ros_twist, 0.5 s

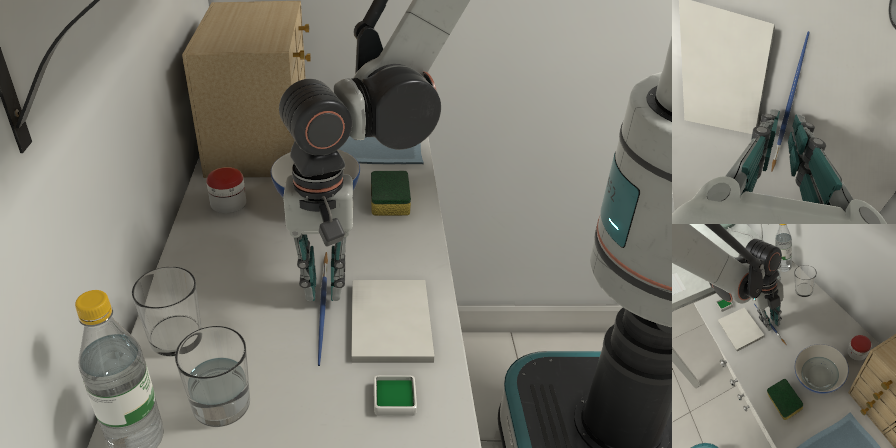R 623 239 36, 0 0 -100, 100 0 0, 22. Camera 567 948 647, 4 -81 -59, -100 -3 -3

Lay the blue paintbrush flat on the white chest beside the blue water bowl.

twist: {linear: {x: 0.000, y: 0.000, z: -0.029}, angular: {x: 0.00, y: 0.00, z: -0.01}}
gripper: {position: 0.022}
